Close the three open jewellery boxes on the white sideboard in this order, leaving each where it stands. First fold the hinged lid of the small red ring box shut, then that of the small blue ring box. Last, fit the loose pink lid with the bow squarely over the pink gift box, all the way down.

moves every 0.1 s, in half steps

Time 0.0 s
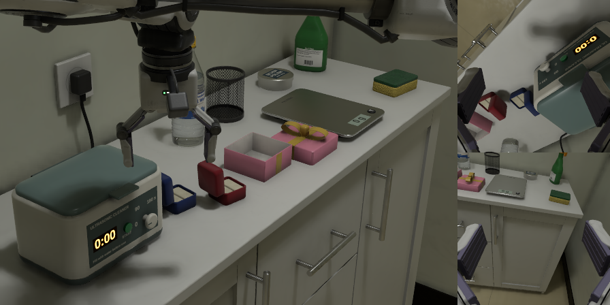C526 R674607562418507557555480581096e721528511 L477614476500600500401500484096e456531405

R501498498 L499498494500500500495
L500492497499504502500
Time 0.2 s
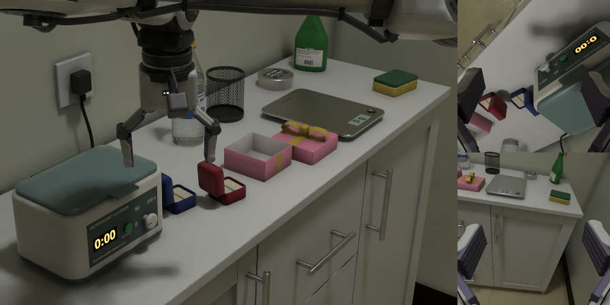C526 R674607562418507557555480581096e721528511 L477614476500600500401500484094e456531405

L500484503498512506485
L501474511494524511500
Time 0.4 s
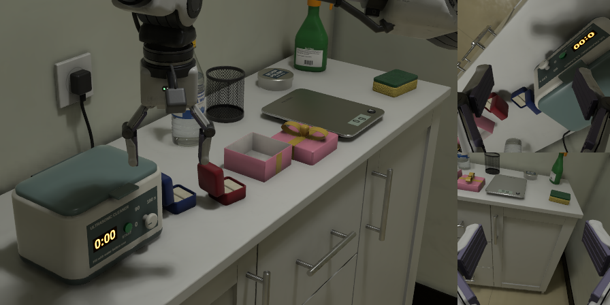C526 R674607562418507557555480581096e721527511 L476612477497600499401497489081e457524409

L503468520492532514490
L504464524491536515500
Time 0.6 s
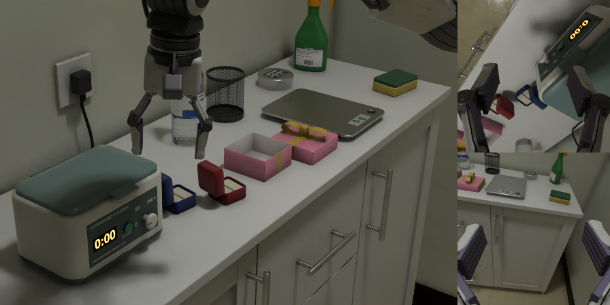C526 R674607563418507557555480581096e721527511 L477609479492600496400492502072e460511419

L504464524491536515491
L502464524492536514500
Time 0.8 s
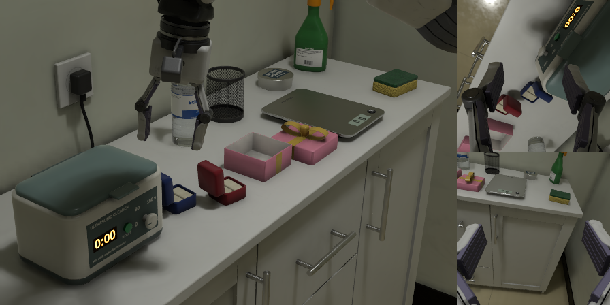C526 R674608563418507557555480581096e721527511 L477606482485599494402486515063e465501427

L502464524492536514491
L500464526491536515500
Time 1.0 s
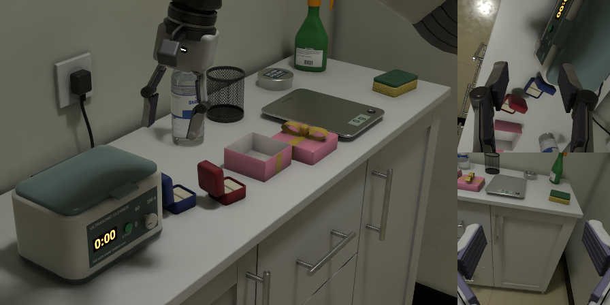C526 R674607562418507557555480581096e721527511 L477602485480598493405482527053e469494434

L502466527491536515490
L502470530491536515500
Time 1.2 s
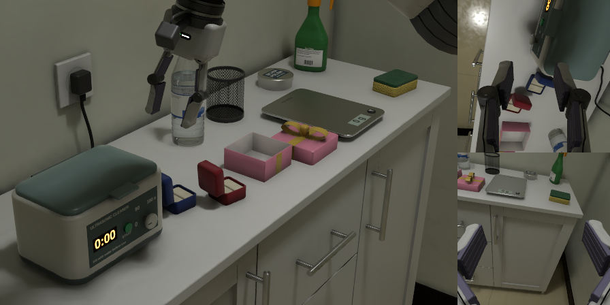C526 R674607562418507557555480581096e721527511 L477599488473596492411478540043e475489440

L501472531491536515491
L500478536491538515500
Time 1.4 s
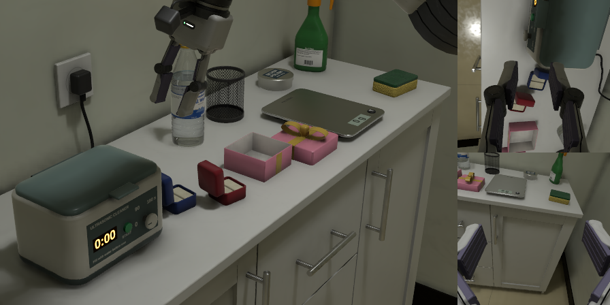C526 R674607563418507557555480581096e721527511 L477596492467594493418475552034e481484446

L502486537491538515491
L503496538491536515500
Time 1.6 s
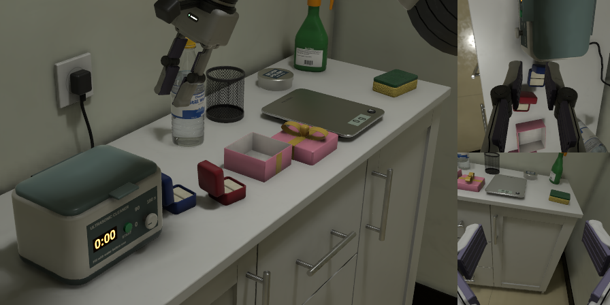C526 R674607562418507557555480581096e721527511 L478595496461592494427473563024e487481452

L502506540492536514491
L502516537493536515500
